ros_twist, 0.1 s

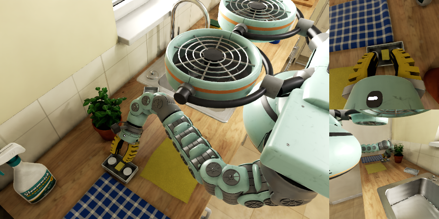R 330 -460 982, 71 0 -71, -1 -100 -1, 31. Camera 600 -97 1725, -55 -36 -76, -56 83 1

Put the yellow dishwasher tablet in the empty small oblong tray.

twist: {linear: {x: 0.003, y: 0.001, z: -0.051}, angular: {x: 0.00, y: 0.00, z: 0.00}}
gripper: {position: 0.029}
